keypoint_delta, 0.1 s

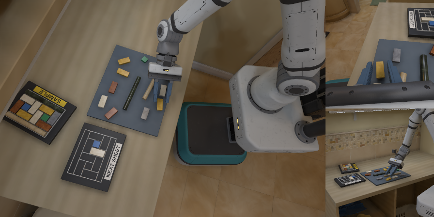R 106 679 268, -3 63 -78, -100 0 3, 33. Camera 733, 15 94 32, 99 -16 0

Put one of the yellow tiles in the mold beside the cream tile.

R501506496
